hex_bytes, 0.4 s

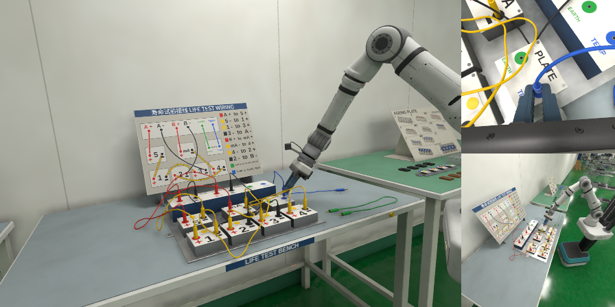R 193 345 1000, -57 82 0, 0 0 100, 10. Base. Camera 421, -1 19 98, 100 7 0

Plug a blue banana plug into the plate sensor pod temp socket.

7AB8038877FF80D7FEFFF800800800
